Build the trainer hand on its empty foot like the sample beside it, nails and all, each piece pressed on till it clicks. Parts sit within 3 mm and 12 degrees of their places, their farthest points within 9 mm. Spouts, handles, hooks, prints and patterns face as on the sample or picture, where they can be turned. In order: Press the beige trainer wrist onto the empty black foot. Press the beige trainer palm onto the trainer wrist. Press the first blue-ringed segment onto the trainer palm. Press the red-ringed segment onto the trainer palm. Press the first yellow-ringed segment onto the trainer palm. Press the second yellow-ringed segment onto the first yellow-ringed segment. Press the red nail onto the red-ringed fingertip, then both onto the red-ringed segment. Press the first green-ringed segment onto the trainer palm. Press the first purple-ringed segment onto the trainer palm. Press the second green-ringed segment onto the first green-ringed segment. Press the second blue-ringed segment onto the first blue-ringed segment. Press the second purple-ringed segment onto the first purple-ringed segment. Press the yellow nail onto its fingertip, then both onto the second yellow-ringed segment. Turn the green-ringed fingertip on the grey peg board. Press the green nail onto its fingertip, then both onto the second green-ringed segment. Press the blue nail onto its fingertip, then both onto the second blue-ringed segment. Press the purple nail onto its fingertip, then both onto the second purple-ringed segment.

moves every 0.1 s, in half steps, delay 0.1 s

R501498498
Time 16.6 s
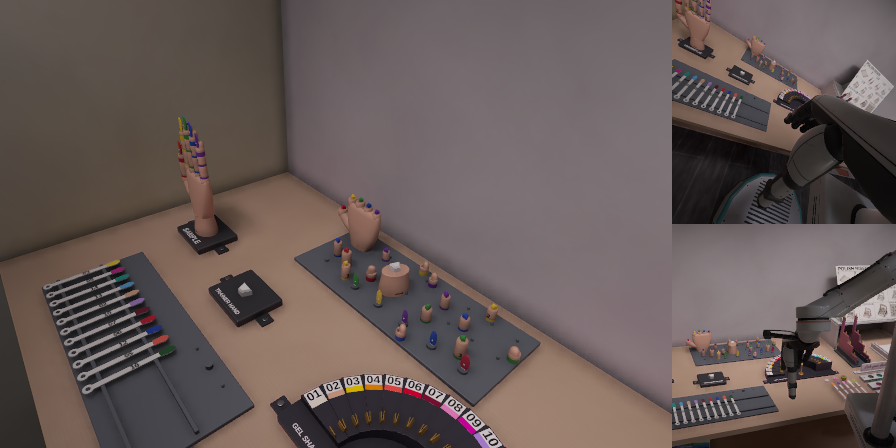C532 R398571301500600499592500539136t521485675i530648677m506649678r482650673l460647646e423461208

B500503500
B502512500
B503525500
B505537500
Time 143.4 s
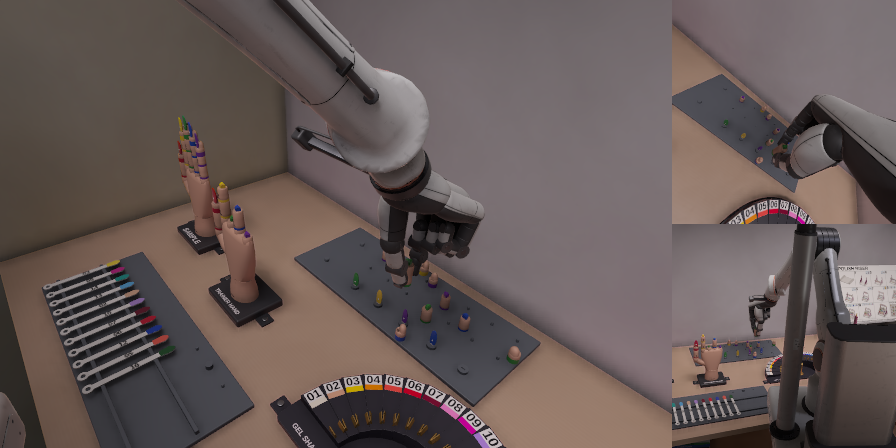C532 R527598376497600498571503571003t521550677i523583678m510564589r485561579l469559572e443473297

R444466520496520505500
R437466521496522505500
R435464525496524503500
R426462527500528500500
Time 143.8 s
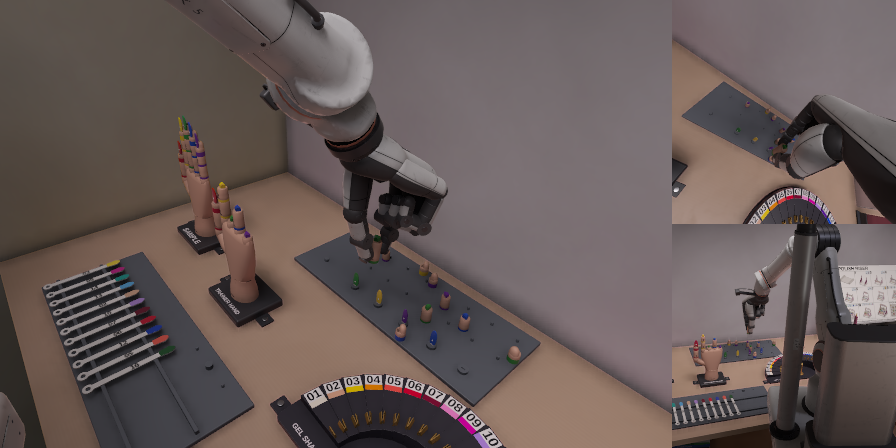C532 R514591381494600496581508559003t521550677i523583678m510564589r485561579l469559572e434469297

R416462529502530496500
R406458531503530495500
R400458535502530492500
R394458537502528490500
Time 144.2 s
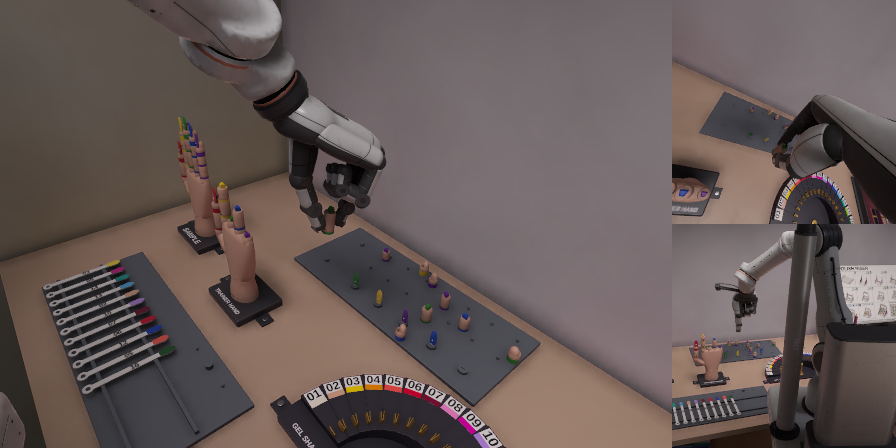C532 R497583388496600498592504539003t521550677i523583678m510564589r485561579l469559572e423466294

R392462538502522492500
R394468537501516494500
R402476536500512496500
R418486530498508499500
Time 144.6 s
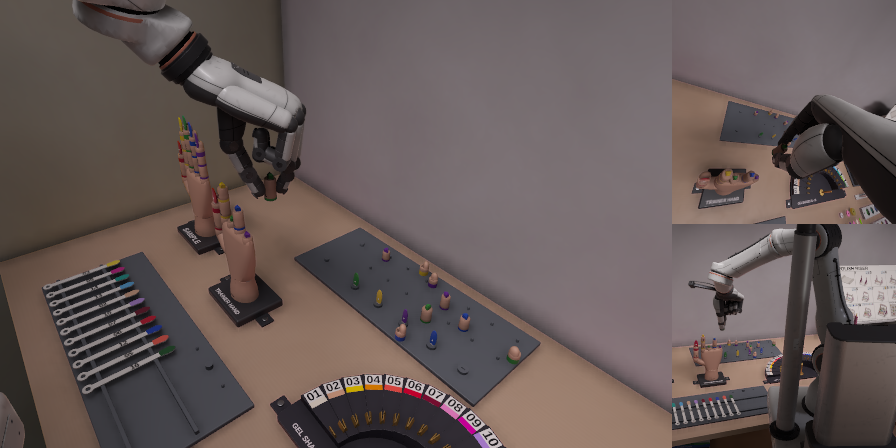C532 R475574396505600501597495522003t521550677i523583678m510564589r485561579l469559572e415465294

R434496522499504502500
R458514514
R480534504
R496546498499500502500
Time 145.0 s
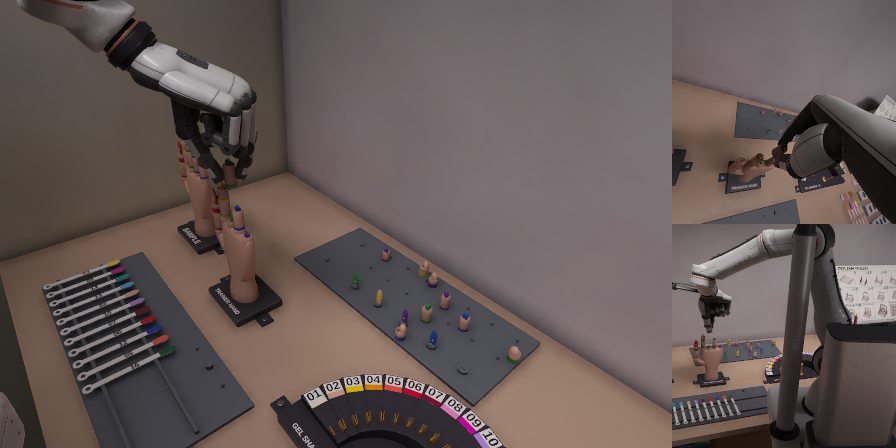C532 R461573402507600501598493518003t521550677i523583678m510564589r485561579l469559572e412466298

R499548497
R499534497
R499514497
hold
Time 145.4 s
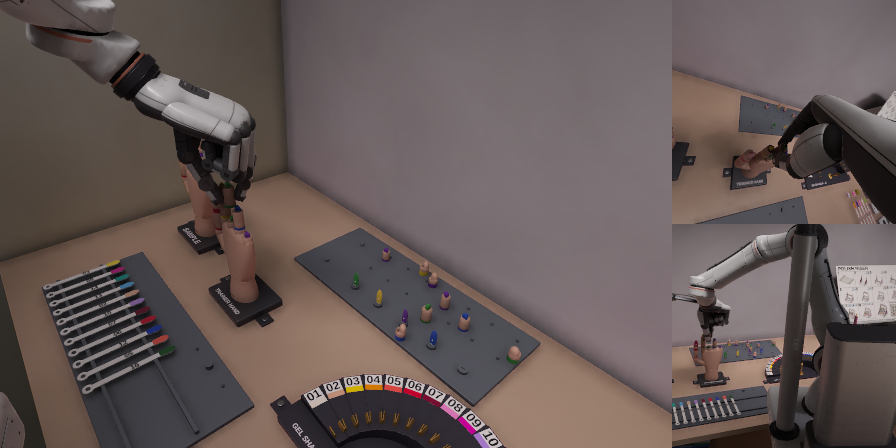C532 R460583402506600500598494518003t521550677i523583678m510564589r485561579l469559572e412467302

R501498498
hold
Rt503516495
hold
hold
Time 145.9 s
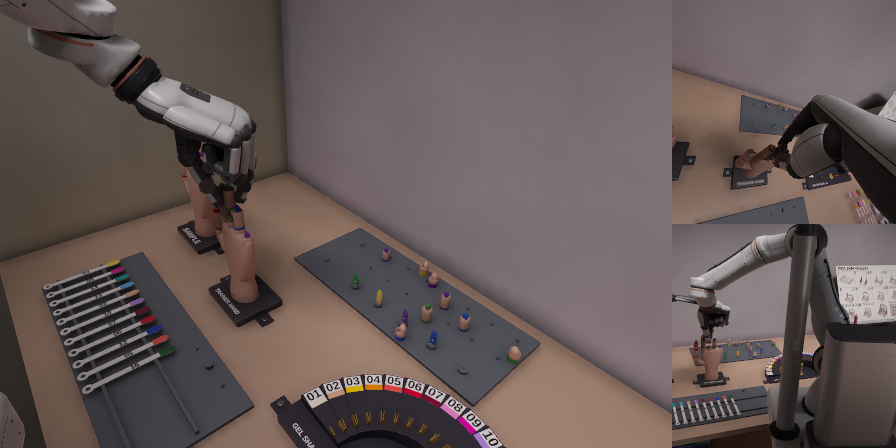C532 R460583402506600500598494518003t521550677i523583678m510564589r485561579l469559572e412467302

R499502497
R500508496
R502512496
R501512498
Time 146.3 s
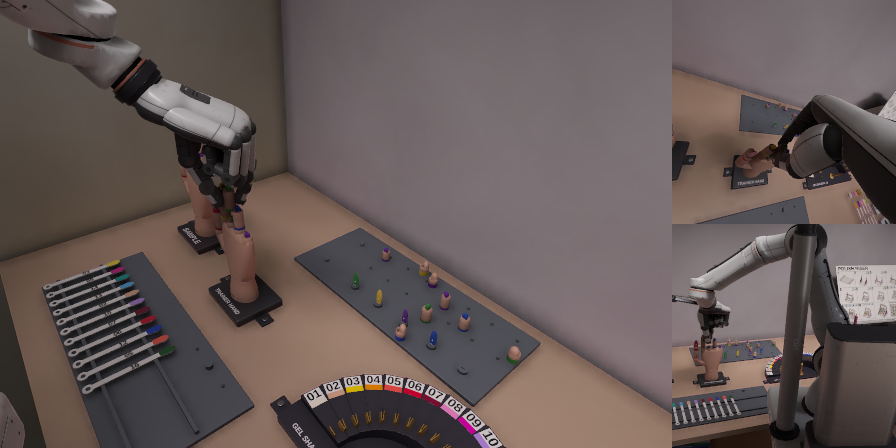C532 R460584402506600500598494518003t522550677i523583678m510564589r485561579l469559572e412468303

R501510498
R499508497
R499508497
R501508498
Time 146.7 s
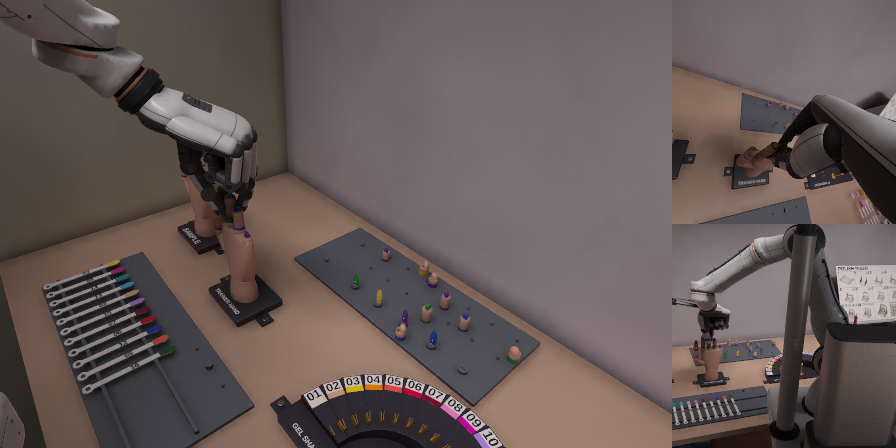C532 R460587402506600500598494518003t522550677i523583678m510564589r485561579l469559572e412468304

R501506498
R499506497
hold
hold
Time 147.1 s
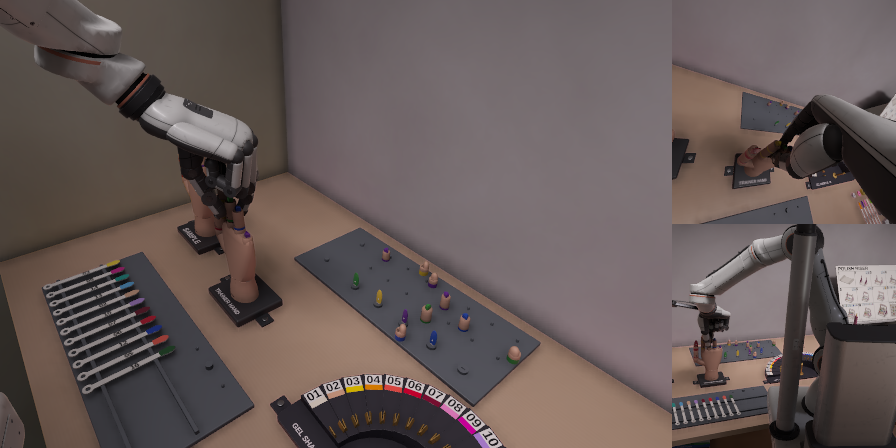C532 R460589402506600500598494518003t522550677i523583678m510564589r485561579l469559572e413469305

hold
R501502498t503520494i503480493m500500501r500500501l500500501
R501506498t505534487i506467486m500500502
R501512498t506545479i508457478
R501518498i509456478m499500500
R502526496i509456477r500500499
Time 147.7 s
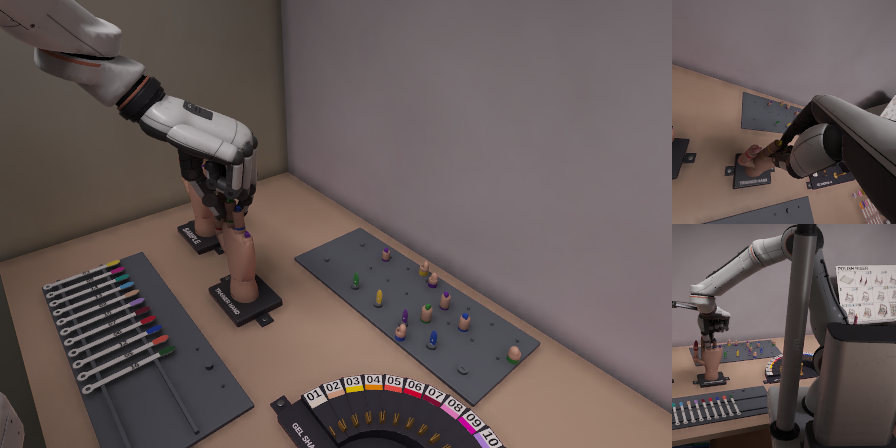C532 R460589402506600501598494518001t522551676i522583678m510564590r485561580l468559573e413469305

R500532496t506544479m500500499l501500499
R502534496t506544479r500501499
R502538496
hold
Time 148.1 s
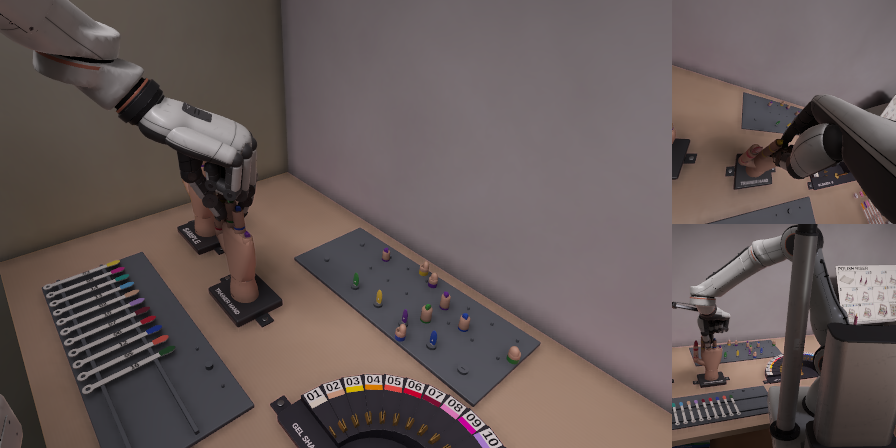C532 R460590402507600502598493518001t521552676i522583678m509564590r486561580l469559572e413469306

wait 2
R502526496
R502516496
R502506496
R502498496
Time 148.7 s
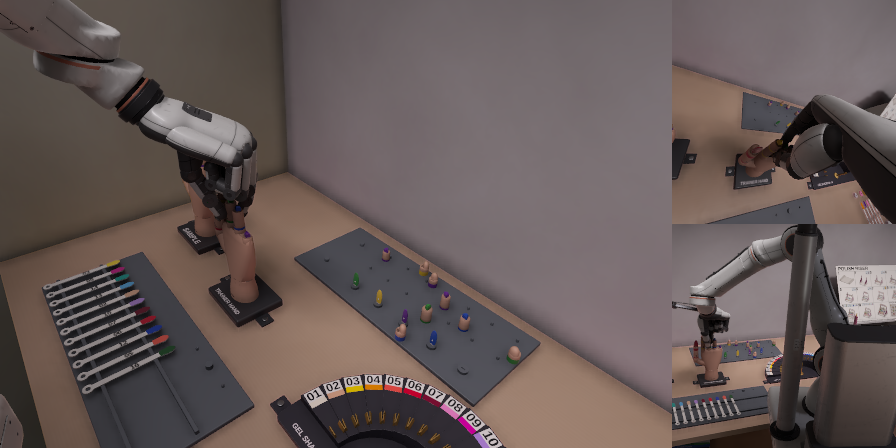C532 R460589402506600501598493518001t521551676i522583678m510564589r486561579l469559572e413469306

R502494496
R502492496
hold
R501492498
hold
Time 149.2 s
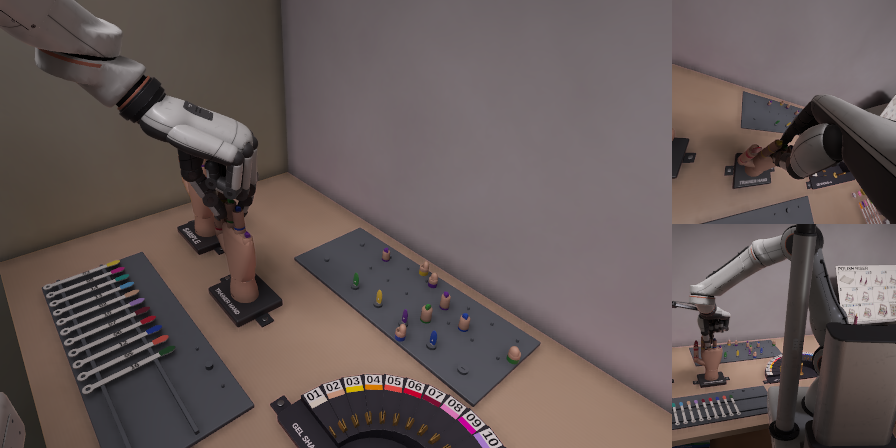C532 R460589402506600500598494518001t521551676i523583678m510564589r486561579l469559572e413469305

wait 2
Rt502524492i504477491
Rt500501500i500499500
Rt500499500i500501500
Rt500499500i500502500
Rt500499499i500502499
Rt500499499i499502499
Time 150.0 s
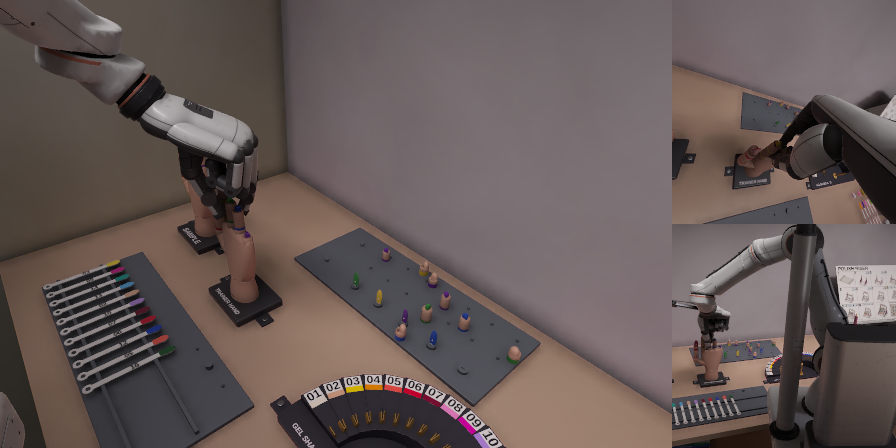C532 R460588402506600501598494518005t521547677i522585678m510564589r486561579l469559572e413468305

Rt500494499i499506500m500498504r500497504l501498504
Rm500496506r500496505l500498504
Rt500496500m499499510r500497510l501497508
Ri500501500m499500507l500499505
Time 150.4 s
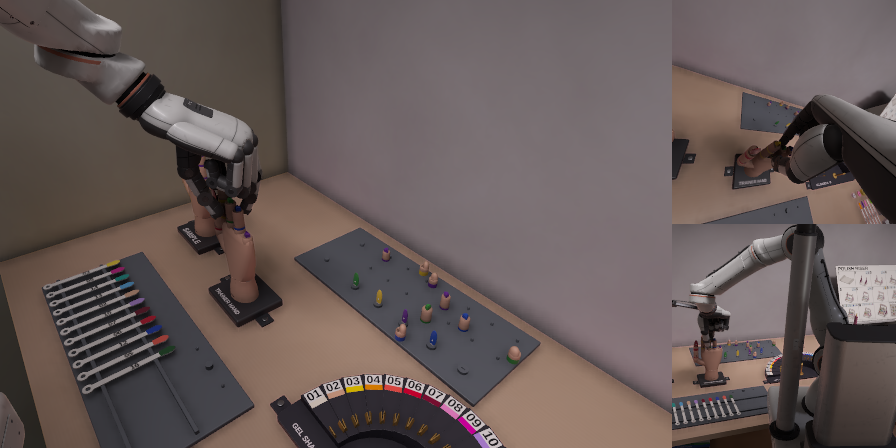C532 R460588402506600501598494518012t521543676i522590678m510561593r486559583l469558575e413468305

Rm500500505r500499505l501500505
Rm500500503r500500503l501500502
Rt500501501m500500503r500500503l501500502
Rm500500503r500500503l500500502
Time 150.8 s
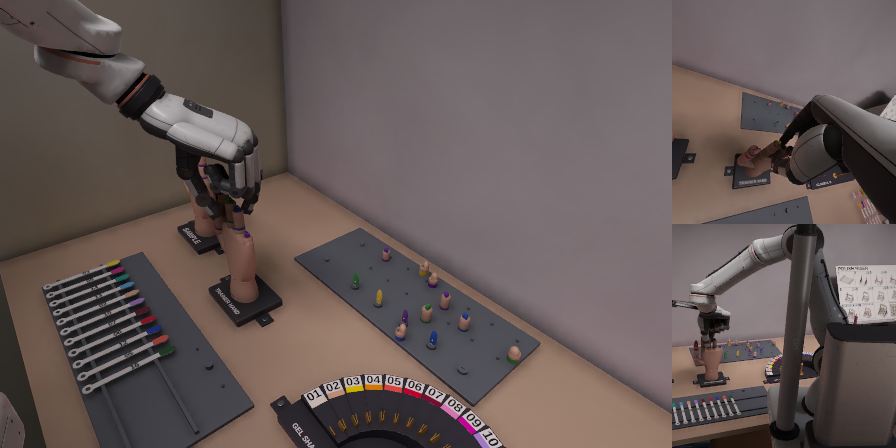C532 R460588402506600500598494518013t521542676i522592678m509561600r486557591l469557581e413468305

Rm500500503l500500502
R499488497m500501503l501499502
R499470497t501509498i501491498m500501501r500500499l501499500
R499454497t501503500i500498500m499501502r500500501l501499501
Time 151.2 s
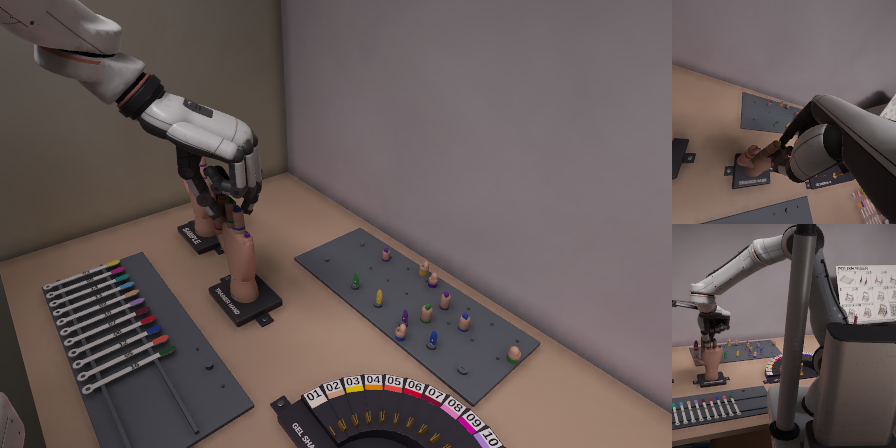C532 R460588402506600500598494518012t521542677i522591678m509561604r486557594l469556584e412468304

R501450498t500504500i500497500
R507456499i500499501r500500501l500500501
R518466495t500506498i500494498m500500499r500501499l500500499
R536480493t502522493i503479493m500500496r500500496l500501497
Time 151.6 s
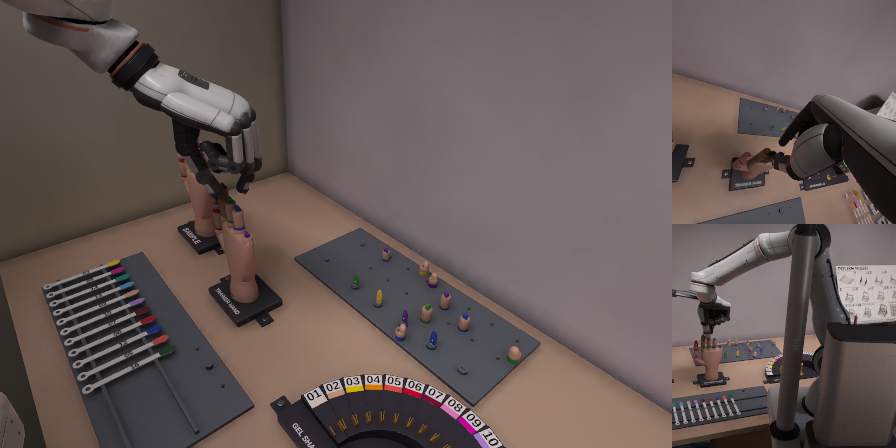C532 R461578402506600501598494518006t521547677i522587678m508562606r486557594l470555585e412466300

R559498492t500503499i500498499m500500499r500500499l501500500
R581514492500502500500t501510497i501491497m500500498r500500498l500500499
R597524490500504500500t501511496i502490496m500500495r500500496l501501496
R607528488500506500500t500494502i499507502m500500502r500500501l500500501
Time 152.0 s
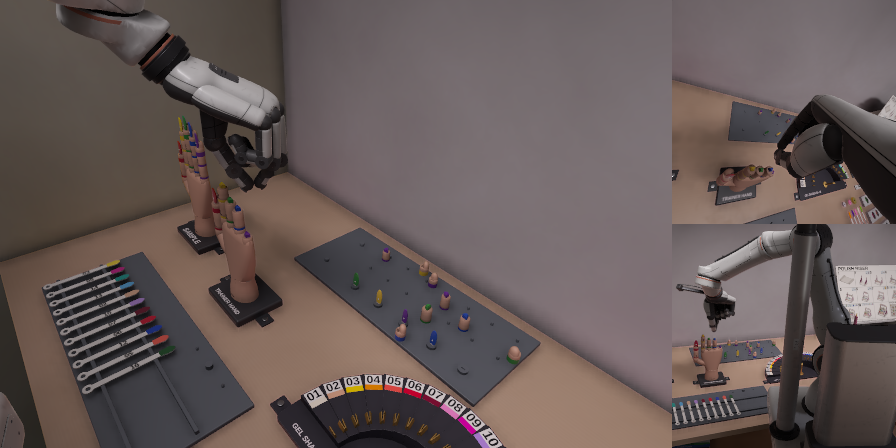C532 R473577401505600500598495518000t522557674i523577675m509562604r486557592l470555583e415467300

R608532486501506498500t500493503i499507503m500500501r500501500l501500500
R608536486502508496500t499490503i498508503m500500503r500500503l500500503
R605538487502510496500i499504502m500500502r500500502l500500502
R604538489501512498500
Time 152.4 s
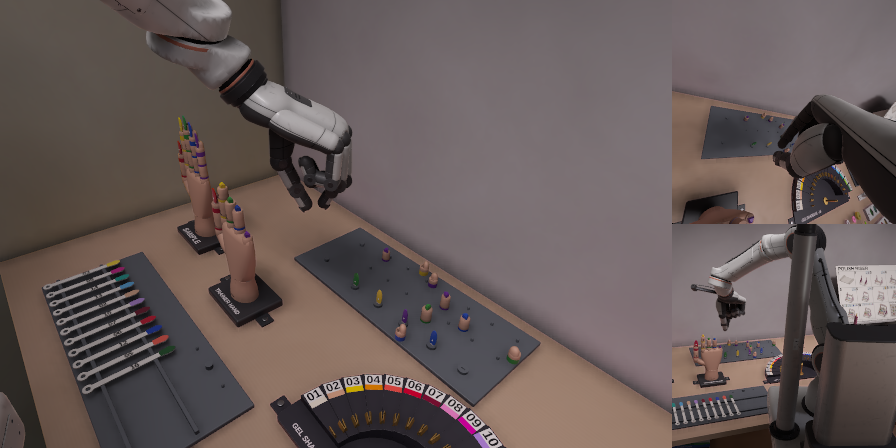C532 R497584399505600499599495513000t522552676i523582677m509562604r486557592l470556583e424471307

R603540488501512498500
R603544488502510496500
R603546488502508496500
R600548489502508496500
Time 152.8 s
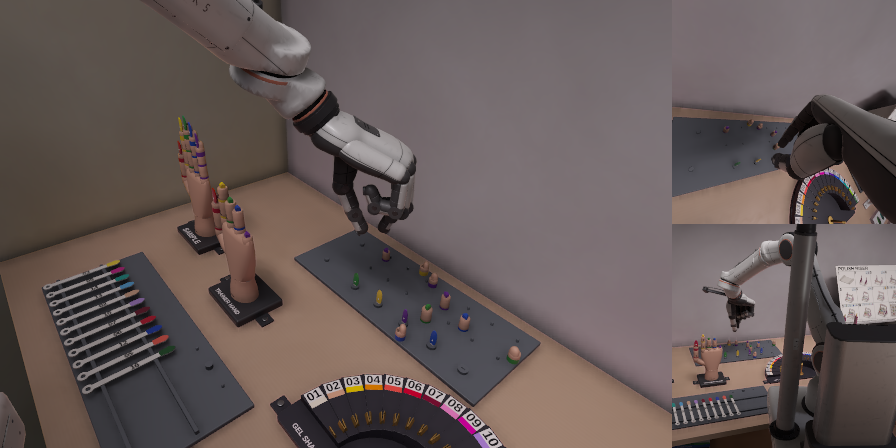C532 R519594397504600499600496505003t521549677i522585678m509562606r486557594l470556585e436479314

R598552489502508496500
R591556490502506496500
R579556491
R559552492502502496500
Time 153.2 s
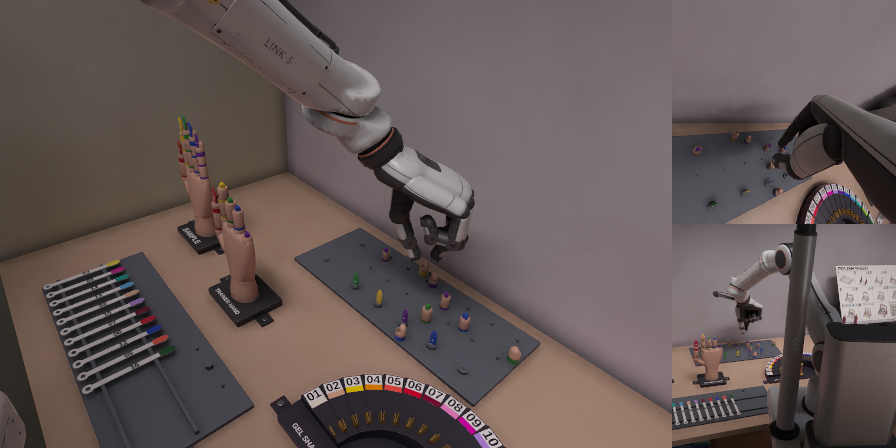C532 R541606395504600499600496500003t521549677i522585678m509562606r486557594l470556585e449490321

R535544496
R516528499
R505512498
hold
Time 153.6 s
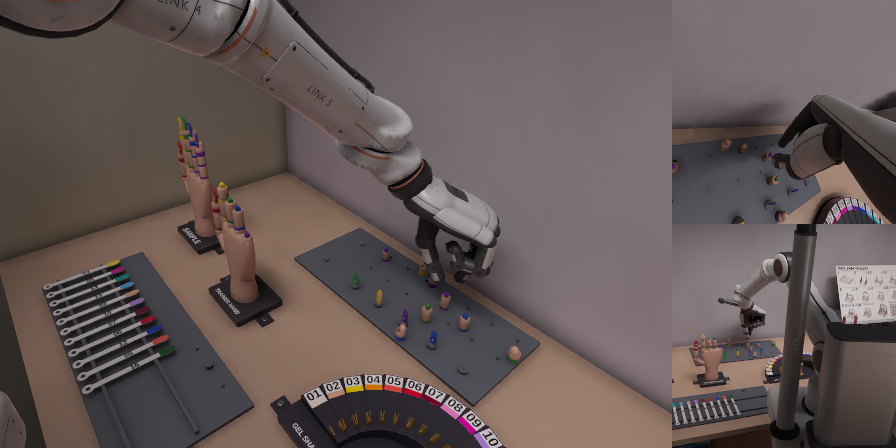C532 R550616394505600499600495499003t521549677i522585678m509562606r486557594l470556585e455498323

hold
hold
hold
hold
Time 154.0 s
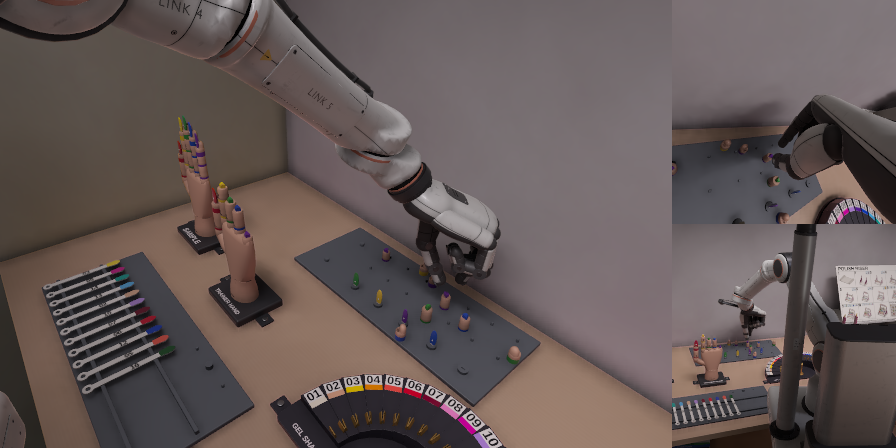C532 R551616394505600499600495499003t521549677i522585678m509562606r486557594l470556585e455499324

hold
R499504497
R498510499503502499500t500497500i500502500
R498518499t500496500i499503500
R499522497
R499526497
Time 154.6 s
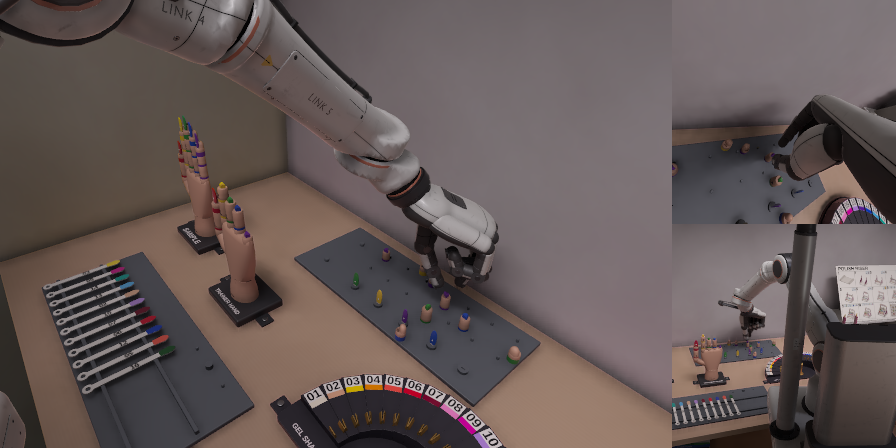C532 R550618394506600500600494498006t521546677i522586678m509562606r486557594l470556585e456500324

R501526498
R498524499i500501500
R499522497
R499516497
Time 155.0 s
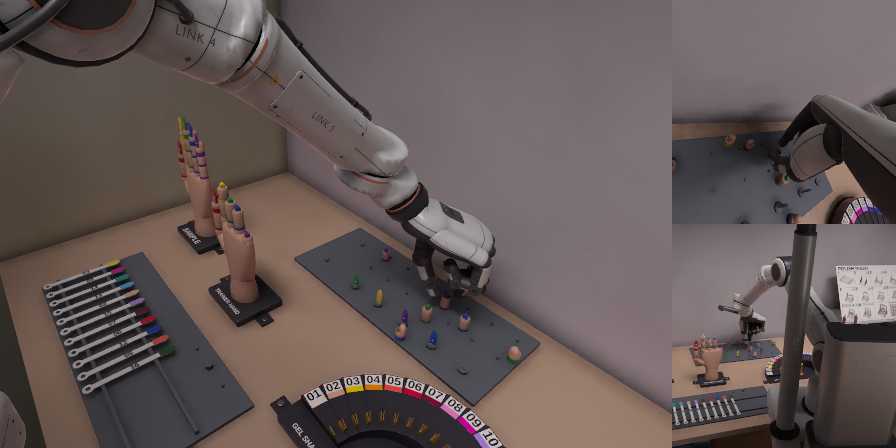C532 R551625394506600500600494498008t521545677i522587678m509562606r486557594l470556585e457503326

R499510497t500503500i500497500
R499506497t500505500i500495500
R499504497i500495500
Rt500504500i501495500
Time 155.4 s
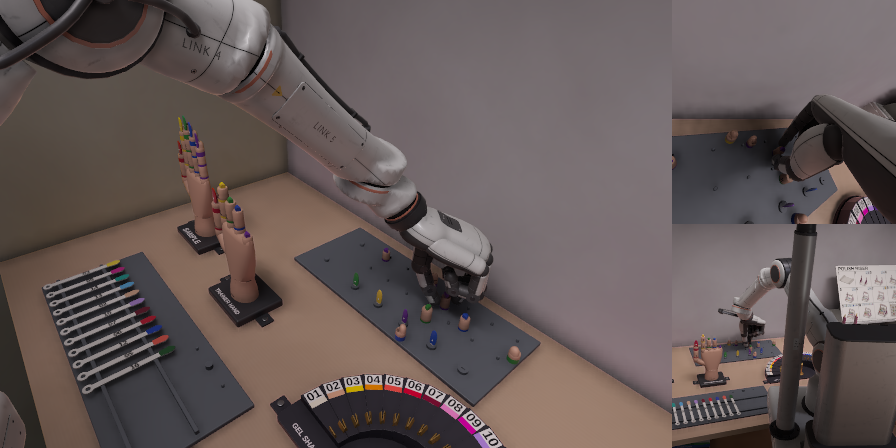C532 R550628394506600500600494498005t521547677i522585678m509562606r486557594l470556585e458504326

Rt500502499i500497499
Rt501508498i502491497m500500497r500501497l500500497
Rt501513496i502486495m500499495r500500496l501500496
Rt501515495i502486495r500500496l501501496
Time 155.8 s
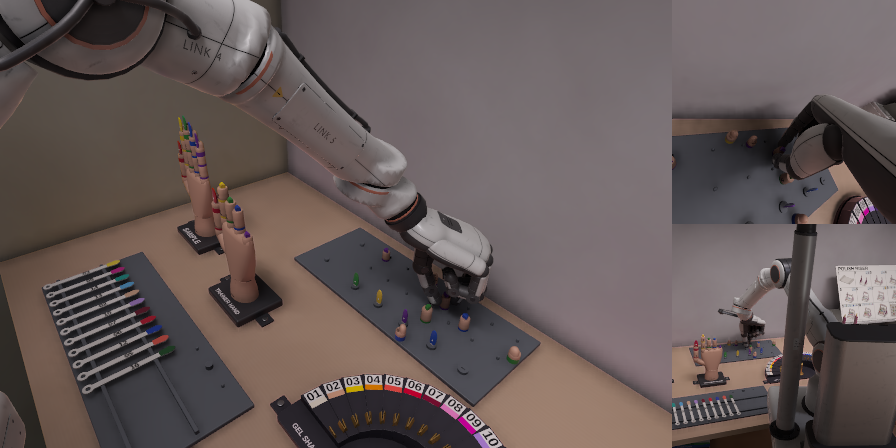C532 R551628394506600500600494498002t521549677i523582678m509562605r486557593l470556584e458505326

Rt501515495i502486495m500500495r500500496l501501496
Rm500500495r500500496l501501496
Rr500500496
R498494499m500500496r500501496l500501497
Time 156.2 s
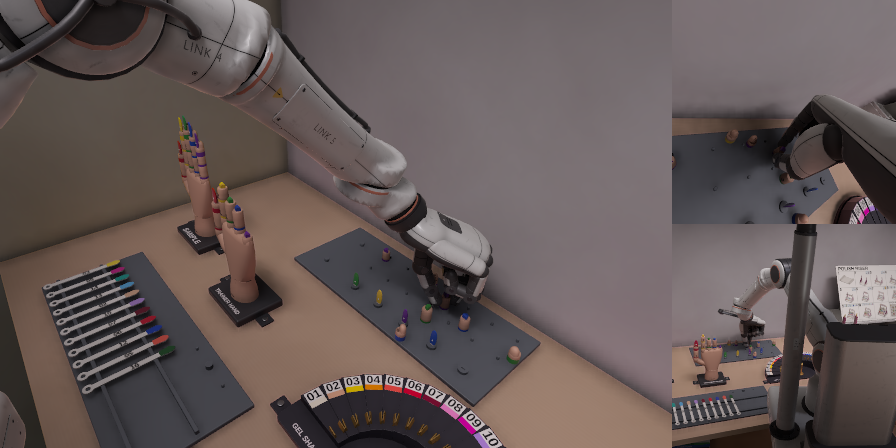C532 R551628394506600500600494498001t521550676i523581678m509562599r486557587l470557578e458505327

R498480499m500500496r499501496l500501497
R493460497499504502500
R475442497499512506500m500500496r499501497l500501497
R456434499500522509500
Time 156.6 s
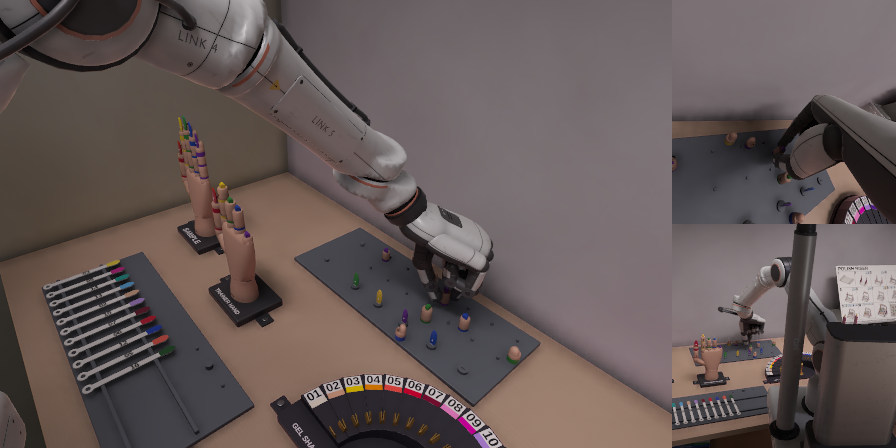C532 R550624394505600500600495497001t521550676i523581678m509562594r486558583l470558575e457502326

R437432497502538514500m500501496r500502498l500501498
R425436496504552520500
R428444497506558520500
R435454496506562520500t502514496m500501499r499502499
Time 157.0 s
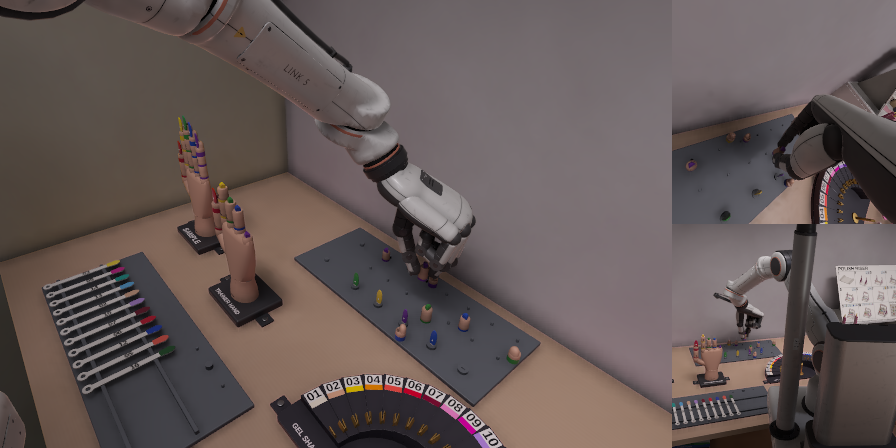C532 R537610394497600502595504470001t521550676i523581678m509563590r486559580l469559572e450495325

R443464493509564519500
R447470495509562518500
R450472494508562515500
R450472494508564511500
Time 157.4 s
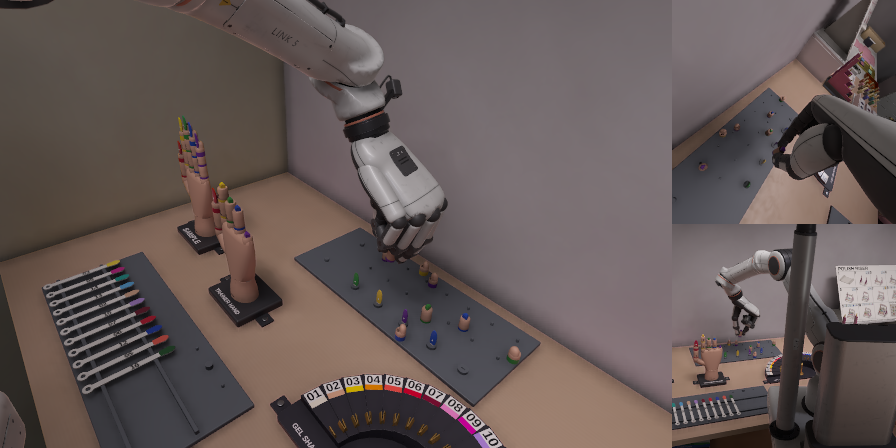C532 R524602394488598514570518431002t522550676i523581678m509564589r485561580l469559572e448495326

R452474493506566507500
R452476495502564505500
R451478497500566504500
R451476497498566504500
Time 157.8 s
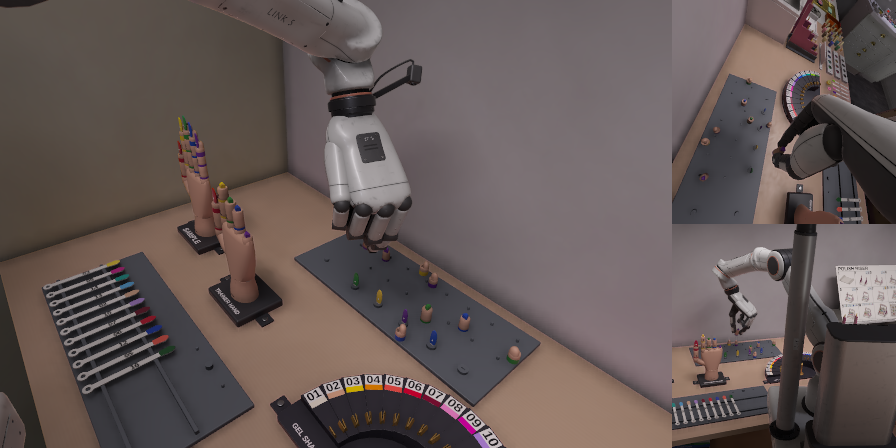C532 R514596394494597524528524407002t522550676i523581678m509564589r485561580l469559572e447495327

R450476499495566502500
R449476500489564504500
R449476500489564506500
R447476500488564507500
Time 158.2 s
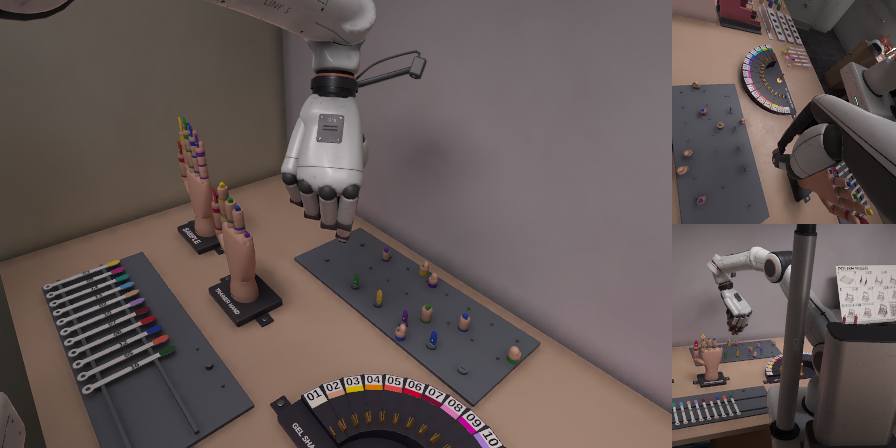C532 R504591394505598520480521404002t522550676i523581678m509564589r485561580l469559572e447498329

R442474501486562511500
R437474503485562513500
R427470501484562515500
R414466500485560517500
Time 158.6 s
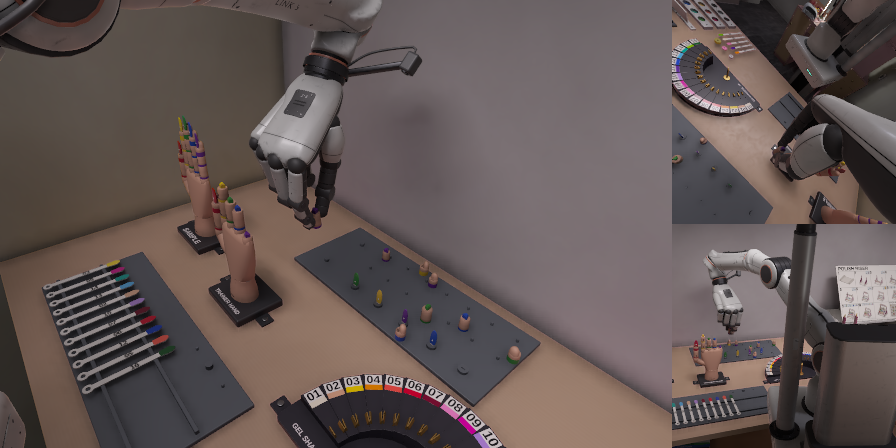C532 R492586394506600507437509423002t522550676i523581678m509564589r485561580l469559572e449503333

R412466499490548517500
R418474497494534513500
R435490496496522509500
R455504497499514506500
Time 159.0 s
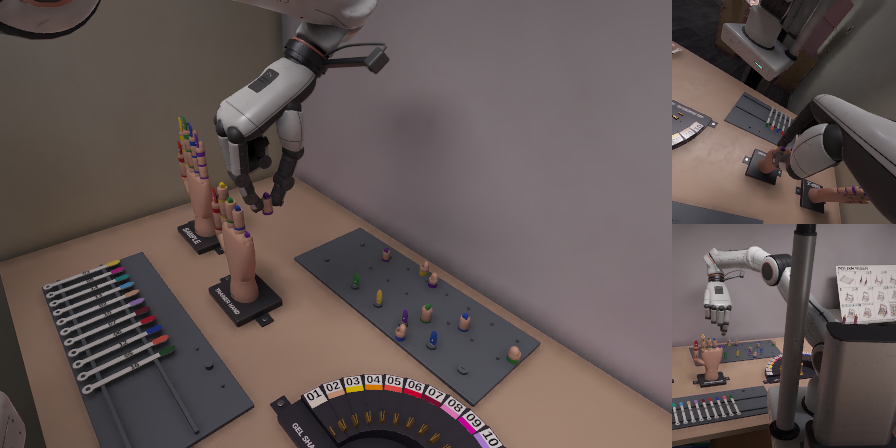C532 R473579394497600498414497450002t522550676i523581678m509564589r485561580l469559572e446499330

R478522496500508504500
R493530497
R499522497
hold
